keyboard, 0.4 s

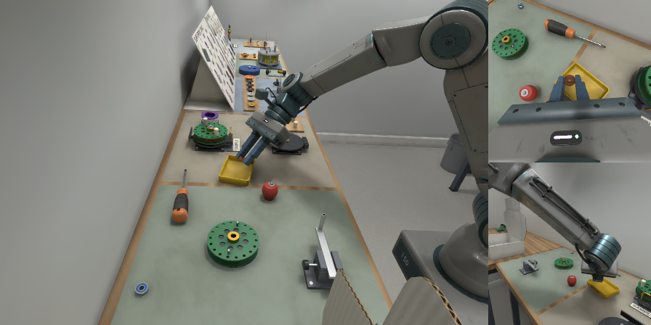R 25 424 667, -58 69 -43, -59 0 81, 20. Camera 1348, 3 55 84, 100 -6 0

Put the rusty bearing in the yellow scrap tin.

> a11 f8 w18 k2 e8 j2 x11
